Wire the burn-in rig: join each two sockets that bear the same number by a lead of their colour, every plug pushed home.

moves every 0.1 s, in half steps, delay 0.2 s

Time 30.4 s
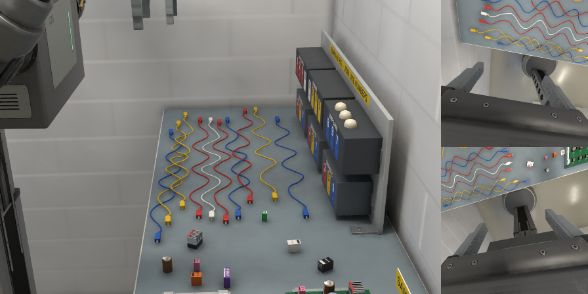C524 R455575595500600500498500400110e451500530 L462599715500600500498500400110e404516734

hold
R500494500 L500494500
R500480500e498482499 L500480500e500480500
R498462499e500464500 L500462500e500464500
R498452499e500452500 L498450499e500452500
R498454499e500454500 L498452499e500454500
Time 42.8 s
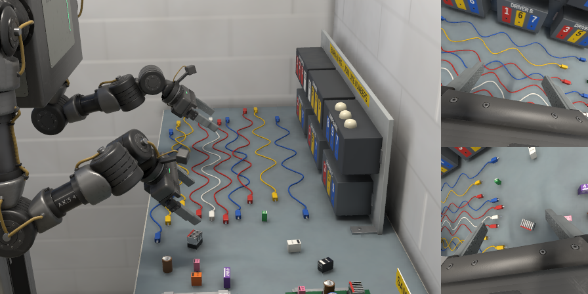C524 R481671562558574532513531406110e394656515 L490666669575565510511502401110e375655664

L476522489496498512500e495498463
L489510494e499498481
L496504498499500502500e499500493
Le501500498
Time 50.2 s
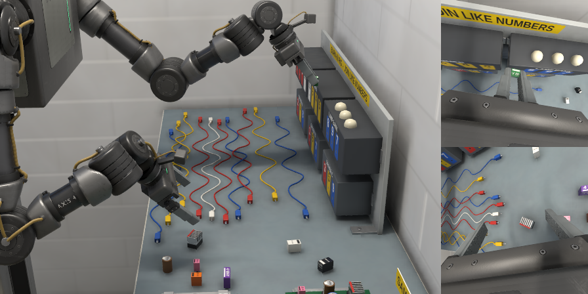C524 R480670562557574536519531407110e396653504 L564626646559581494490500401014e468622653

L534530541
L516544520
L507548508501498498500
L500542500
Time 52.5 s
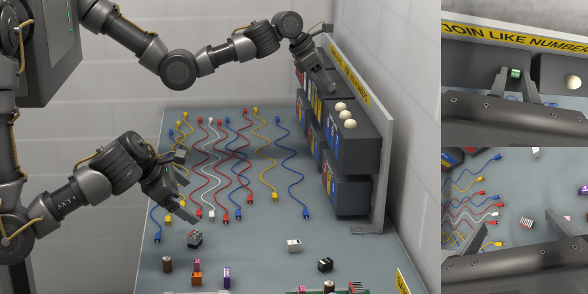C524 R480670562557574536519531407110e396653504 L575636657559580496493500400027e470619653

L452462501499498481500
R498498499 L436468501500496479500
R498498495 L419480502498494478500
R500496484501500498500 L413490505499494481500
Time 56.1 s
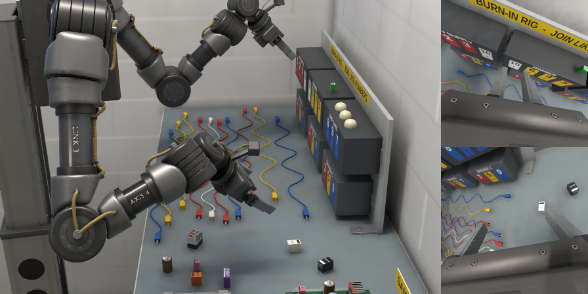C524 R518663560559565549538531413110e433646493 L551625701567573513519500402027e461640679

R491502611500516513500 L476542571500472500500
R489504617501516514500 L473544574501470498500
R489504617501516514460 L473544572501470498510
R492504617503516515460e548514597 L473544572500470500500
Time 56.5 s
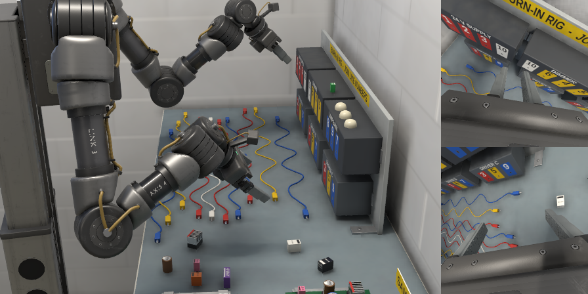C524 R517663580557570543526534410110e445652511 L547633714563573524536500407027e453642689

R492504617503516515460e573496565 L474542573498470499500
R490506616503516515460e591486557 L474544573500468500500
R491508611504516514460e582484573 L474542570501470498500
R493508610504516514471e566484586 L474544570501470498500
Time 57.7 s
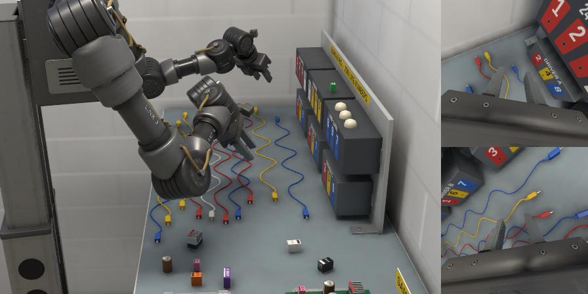C524 R519672626554583512474530408037e476645551 L534662756540575553580500440037e443641704

R528534482484536507500 L489556562496482502500
R528534482484536510500 L490554557496482502500
R528534482485536511500 L490554557496482502500
R528534482487536512500 L489554559496482502500
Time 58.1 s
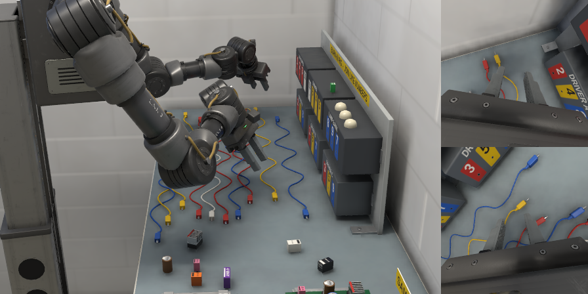C524 R525679623550586488451517415037e479642559 L532674768531577556587500451037e448639704

R527532484487534512500 L489554559496482502500
R525528487489530509500 L491546550496484502500
R519522490492524506500 L493536539499488502500
R509512492496514505500 L496518520499494502500
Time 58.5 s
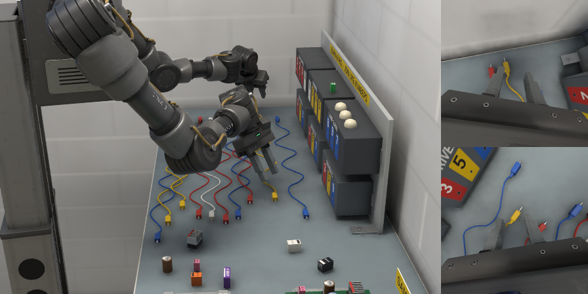C524 R530686619537588469430504429037e483637567 L530685780523579557593500463037e455634706

hold
L498498499
hold
hold
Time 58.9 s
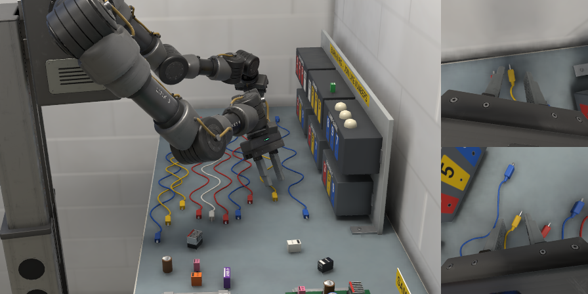C524 R532688618531588463424500435037e484636569 L529689784520580557594500467037e458631707

R504520501 L504518501500498500500
R504538501 L506536500
R504544501 L506542500501498498500
R502538501 L504536498501498498500
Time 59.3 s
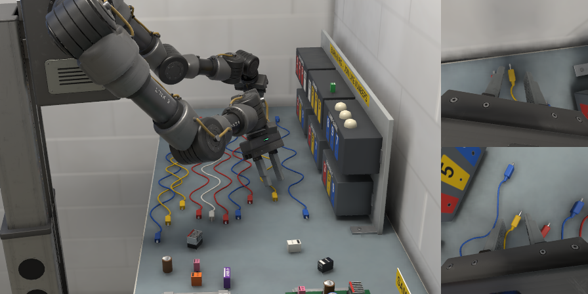C524 R533691618531588464424500435037e485635570 L529691784520580557595500467037e460630707

R500526500 L503524500
R500516500 L500516500
R500508500
hold
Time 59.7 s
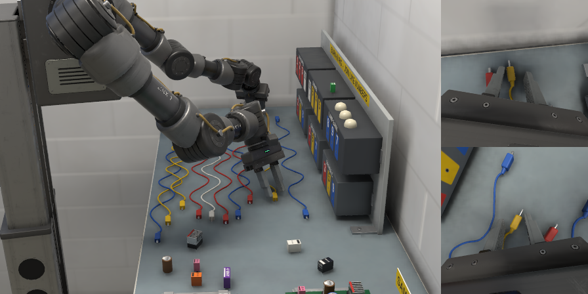C524 R533698618531588463424500435037e485634570 L530698784519579558595500468037e463627708

L500500500
R500498500500500500463 L498502499500500500463
hold
hold
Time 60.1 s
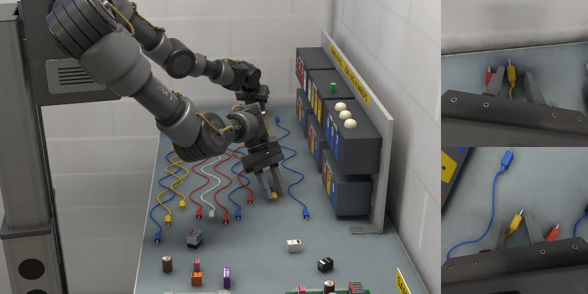C524 R533698618531588464424500435037e485634570 L530698784520579558595500468037e463627708

L500498500
hold
hold
hold
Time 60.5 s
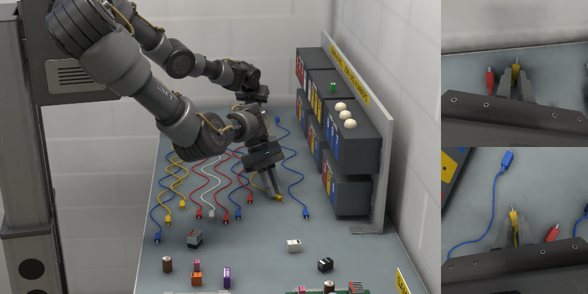C524 R533698619531588463424500435013e485634571 L530698784520579558595500468013e463627708

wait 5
R500480500 L500480500
R500460500500498500500 L500458500
R502444501498492499500 L500440500500506500500
R502444501497482497500 L500436497503514500500
R503448505497472497500 L500438497503524500500
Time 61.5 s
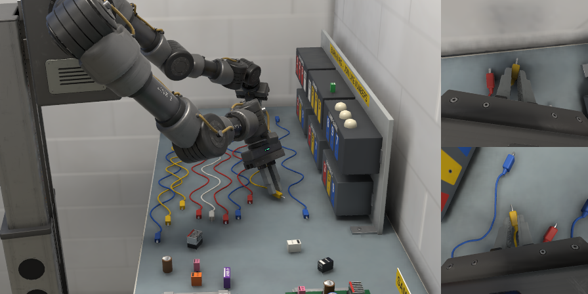C524 R533693619532588464425500434013e485635569 L530693784520579558595500468013e460630707

R505454507497464497500 L501444496503530497500
R505458510497462497500e498504490 L501444498503532497500
R508458509497460497500 L501444498504532498500
R508458509498460496500 L501444498504532498500
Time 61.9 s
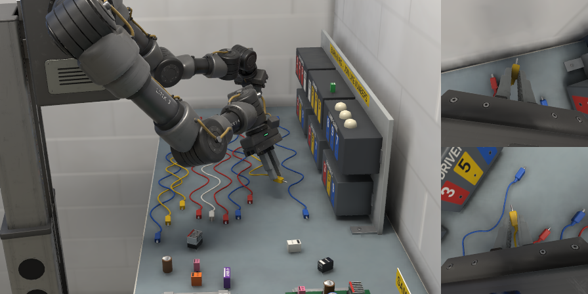C524 R534683620540586470440500420013e484636566 L530681784530578555588499452013e451636708

R508458509498460496500 L503444497503532497500
R505458510498462496500 L502446494503532497500
R505458515501462496500 L502450491503534497500
R507460532510468498500 L504472474501534498500
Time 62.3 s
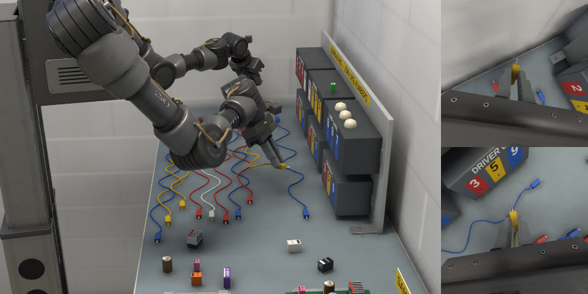C524 R535674622550585482465500406013e484638563 L531669783543576548575500434013e447637707

R508460549518472500500 L507492458500532500500
R509460569527478502500 L511516441499532502500
R509462579534480503500 L513528432497534503500
R511462586536482504500 L515536424497534503500
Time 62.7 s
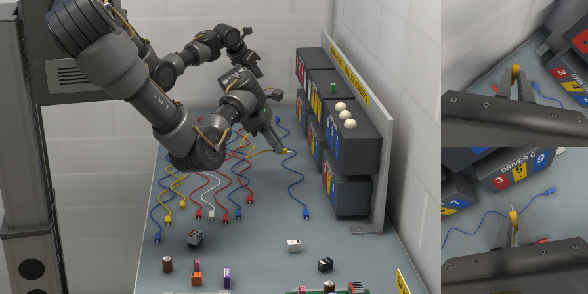C524 R537666629553585500486509401013e484637564 L532665777553576538558500418013e449639702

R511466586537484506500 L518538423497534503500
R517472591539488504500e544466501 L527548423497536503500
R523480593541492501500 L535556422497538503500
R533484594541494498500 L542564420499538504500
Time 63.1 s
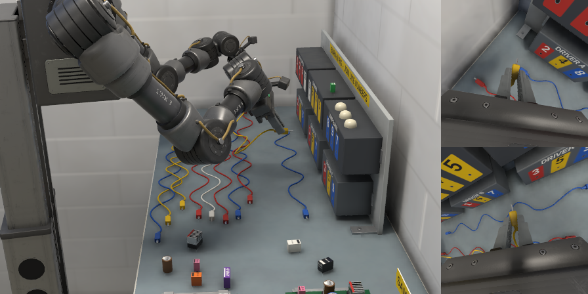C524 R539659647548583527497532405013e489633566 L535672762559577523537500407013e450642695

R531488593540496500500 L544566422500538503500
R527488582537498500500 L537558432500532503500
R519492564530498499500 L526542448499526502500
R511494536517498499500 L513522469
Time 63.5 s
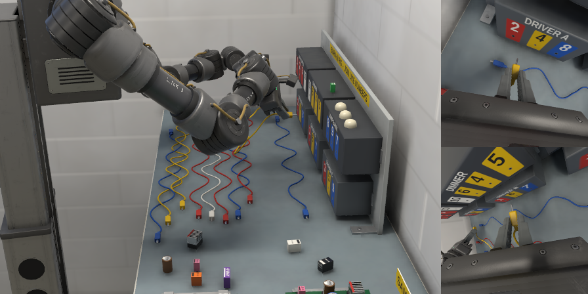C524 R545656666547573550500556417013e497625567 L543685746561579507511500401013e452641694

R505498512 L503508490500506500500
hold
L500498500
hold
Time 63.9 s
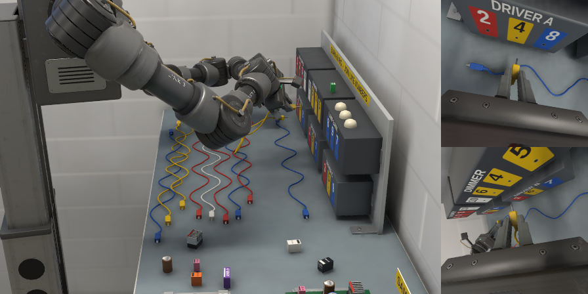C524 R547655672547567558502565424013e498624568 L546689741561579501502500400013e453640695

hold
hold
hold
hold
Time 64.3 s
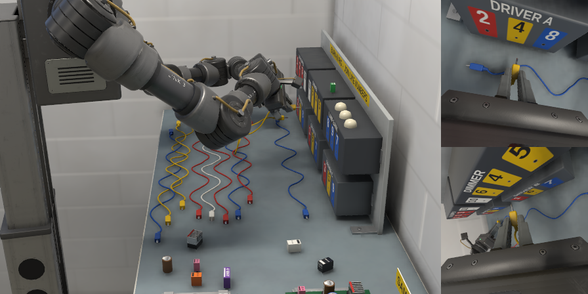C524 R547655672547567558501565424013e498624568 L546689741561579501502500400013e453640695

hold
R503500500 L502500501
R521502497502500501500 L519500508
R541502495 L536498513
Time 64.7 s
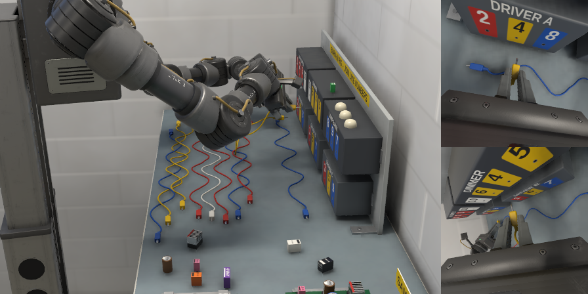C524 R547655672547567557501565424013e498624568 L546689741561579501502500400013e453640695

R548502494500498503500e520478504 L542498512
R539502497e519478506 L536500507501500498500
R530500496 L526500504
R520498498 L521496500
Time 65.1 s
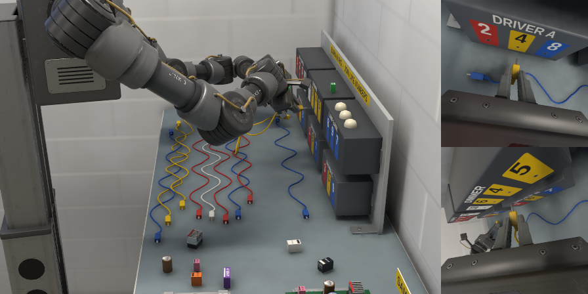C524 R554655672546567558501565424013e501621569 L553689743561579501502500400013e459635699

R517498499 L517498502
R516500500 L518498500
R513500500
hold
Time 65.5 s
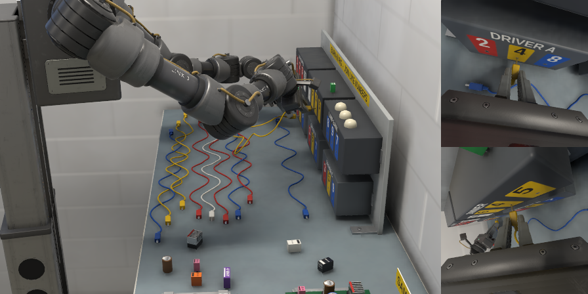C524 R558655672545568558501565424013e502618570 L557689744561579501502500400013e462632701

hold
R524500500 L521498500
R540500500 L537498500
R540500500 L538498501
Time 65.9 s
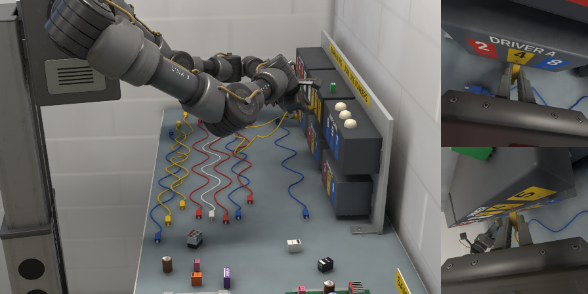C524 R559655672545568558501565424013e503618571 L558689744561579501502500400013e463631702

R537500500 L530498502
R534500500 L530498502
R533500499 L530498502
R533500499
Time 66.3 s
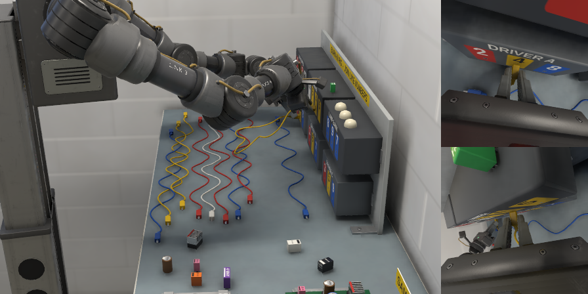C524 R561655672543569558502564423013e503615573 L560689744560580501502500400013e466627704

L530498502
R534500498503506497500
L531498501
hold
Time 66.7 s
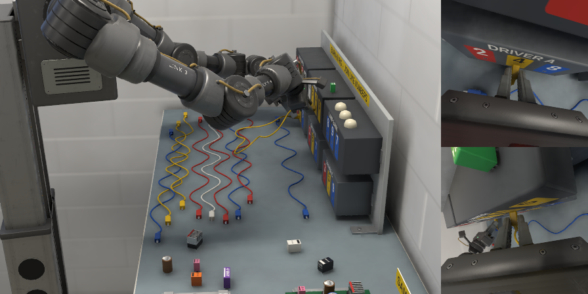C524 R561655672543569558502564423013e503615573 L560689744560580501502500400013e466627703

R525500498 L523500501
R510500498 L508500499
R504500498503504497524 L503500500501500496524
R503500497 L501500498
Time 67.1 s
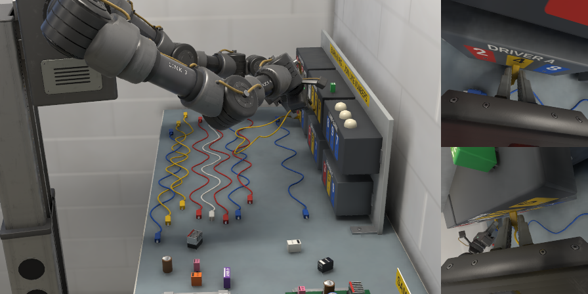C524 R561655672543569558501564423013e503616572 L560689744560580501502500400013e465629703

R504500498 L500502500
R496500502 L494500500
R494498508500500497500 L492498506500498497500
L492500506
